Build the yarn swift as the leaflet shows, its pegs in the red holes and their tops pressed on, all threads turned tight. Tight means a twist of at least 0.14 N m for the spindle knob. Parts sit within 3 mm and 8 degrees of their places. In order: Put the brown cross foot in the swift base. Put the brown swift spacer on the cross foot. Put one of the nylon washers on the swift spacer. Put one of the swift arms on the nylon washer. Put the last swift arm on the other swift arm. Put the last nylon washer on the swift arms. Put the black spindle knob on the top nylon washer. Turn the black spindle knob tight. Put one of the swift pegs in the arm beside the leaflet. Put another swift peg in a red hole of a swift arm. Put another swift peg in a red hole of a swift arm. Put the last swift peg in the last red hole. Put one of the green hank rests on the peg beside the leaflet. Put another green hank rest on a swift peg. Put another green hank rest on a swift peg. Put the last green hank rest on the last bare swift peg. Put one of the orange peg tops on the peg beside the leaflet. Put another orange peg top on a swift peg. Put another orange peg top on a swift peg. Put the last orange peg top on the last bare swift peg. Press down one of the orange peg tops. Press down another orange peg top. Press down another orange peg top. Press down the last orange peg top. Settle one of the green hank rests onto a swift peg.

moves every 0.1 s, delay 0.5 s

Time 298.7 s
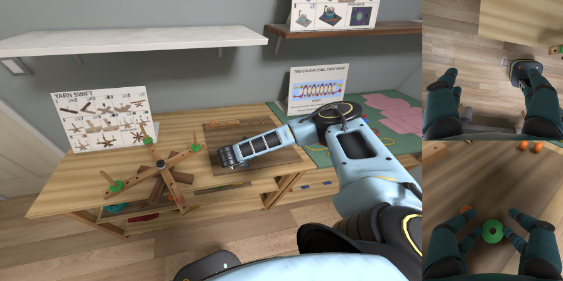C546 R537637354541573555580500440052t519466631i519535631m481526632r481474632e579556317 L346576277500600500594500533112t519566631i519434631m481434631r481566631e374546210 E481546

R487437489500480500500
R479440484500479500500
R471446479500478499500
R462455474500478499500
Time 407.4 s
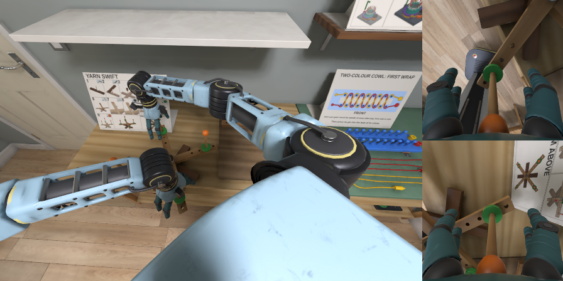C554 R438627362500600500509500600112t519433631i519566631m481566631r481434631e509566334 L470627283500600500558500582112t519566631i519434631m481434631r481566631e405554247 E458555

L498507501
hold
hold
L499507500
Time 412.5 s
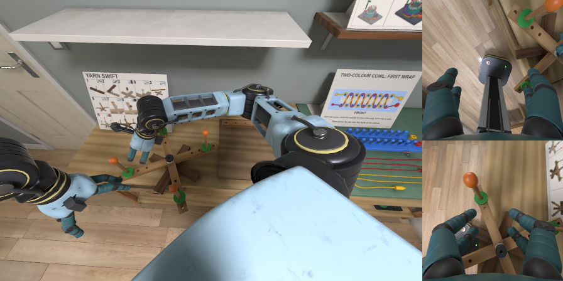C555 R432615312442581499498500600053t519465631i519535631m481535631r481466631e536577337 L427599270500600500558500582112t519566631i519434631m481434631r481566631e385540207 E458555

R490506498
R493503499
hold
hold
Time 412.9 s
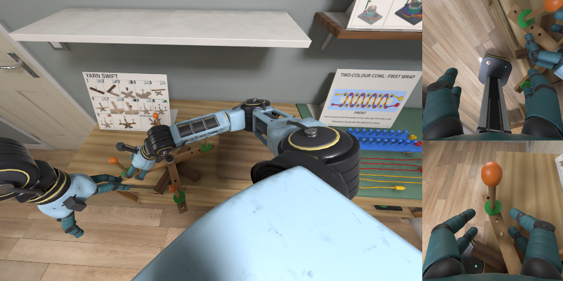C555 R426625307433574497496500600055t519464631i519536631m481536631r481464631e535584333 L427599270500600500558500582112t519566631i519434631m481434631r481566631e385540207 E458555

hold
R501499499
hold
hold
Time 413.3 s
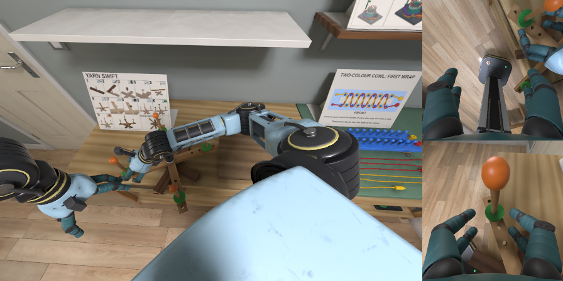C555 R423627307432573497495500600055t519464631i519536631m481536631r481464631e533585333 L427599270500600500558500582112t519566631i519434631m481434631r481566631e385540207 E458555

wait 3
R496501500
R490503500
R484505500
R482505500500501500500
R483505499
R486504499
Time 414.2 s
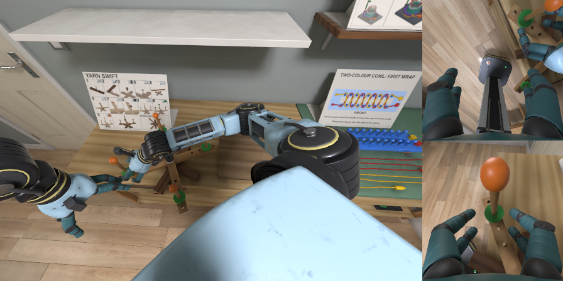C555 R422627307432573497495500600055t519464631i519536631m481536631r481464631e533585333 L427599270500600500558500582112t519566631i519434631m481434631r481566631e385540207 E458555

R489503499
R491502499
hold
hold
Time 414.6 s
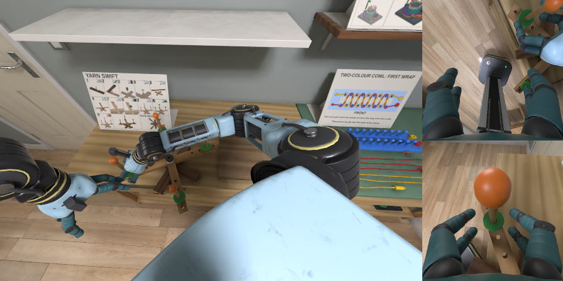C555 R417629307432573497496500600055t519464631i519536631m481536631r481464631e527586331 L427599270500600500558500582112t519566631i519434631m481434631r481566631e385540207 E458555

hold
hold
Rm500492500r500508500
Rm500487500r500513500
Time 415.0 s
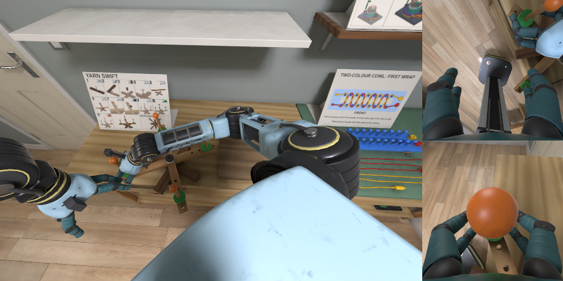C555 R413630307432573497496500600055t519464631i519536631m481536631r481464631e524586330 L427599270500600500558500582112t519566631i519434631m481434631r481566631e385540207 E458555

Rm500487500
hold
Rm500491499r500509499
Rm500487498r500513498
Rm500484496r500514497
hold
